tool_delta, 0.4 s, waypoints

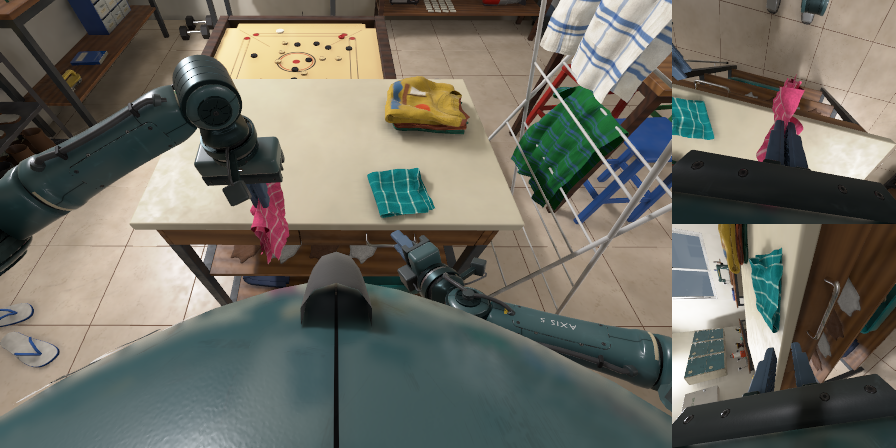R 131 543 334, -31 41 85, 35 89 -30, 22. L -127 404 332, 7 99 10, -100 7 0, 3. Base. Head 0 55. Camera 1352, 0 82 57, 100 0 0

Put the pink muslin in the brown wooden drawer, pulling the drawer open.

R490556475480521546500 L500500500500500500503 B500500500
